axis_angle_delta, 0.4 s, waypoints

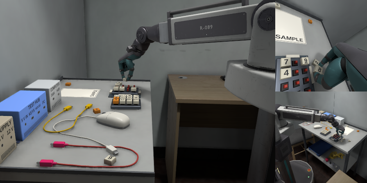R 339 -548 65, -1 0 -100, 49 -87 0, 1, tips 15 31 121, 16 63 122, 7 32 71, -8 28 65, -17 31 57. Base. Camera 622 562 350, -28 -91 -29, -96 29 2

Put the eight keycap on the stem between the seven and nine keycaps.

position: 4.5 3.1 -0.3; rotation: 0.01 -0.01 1.00 35.8; gripper: 0.0; thumb: 0.2 1.4 -0.5; index: 0.2 -1.3 -0.4; middle: 0.0 0.0 0.0; ring: 0.0 0.1 -0.2; little: 0.0 0.0 0.0
base: 0.0 0.0 0.0
